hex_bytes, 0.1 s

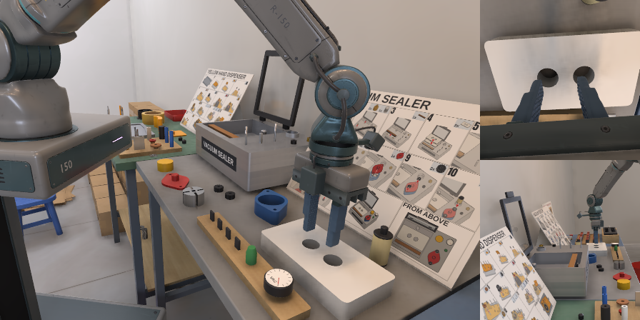R 141 269 446, -1 100 0, 53 0 -85, 41. Camera 337, 1 32 95, 100 -3 0

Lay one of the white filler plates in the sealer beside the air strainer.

80A813813800800800A01
